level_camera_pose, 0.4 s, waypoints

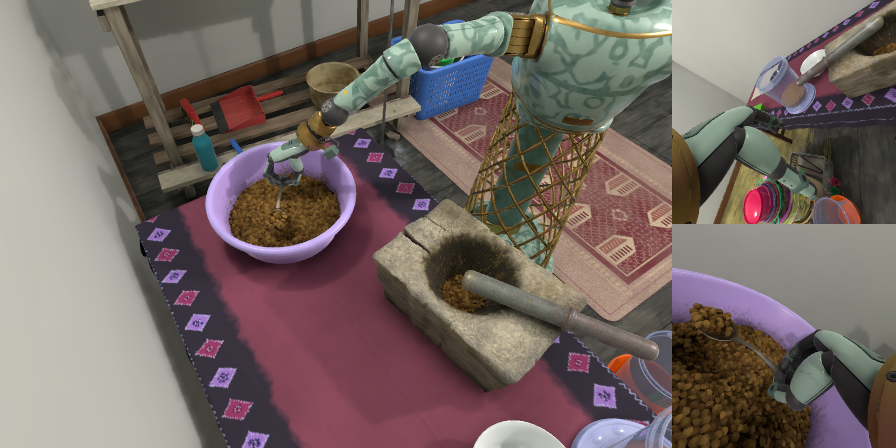R -138 700 656, -15 95 -29, -99 -15 3, 0, tips 15 28 90, 16 46 92, 4 30 87. L 573 491 467, 0 100 0, 23 0 97, 81, tips 13 10 103, 18 -89 104, 3 -89 105. Camera 770, -2 79 62, 100 3 0
R465675414485595471401485503000t500500500i500500500m500500500 L643623367500600500523500597081t500500500i500500500m500500500

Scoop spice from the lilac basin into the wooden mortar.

R466671412486595471401486501000t500502499i500498498m500500501
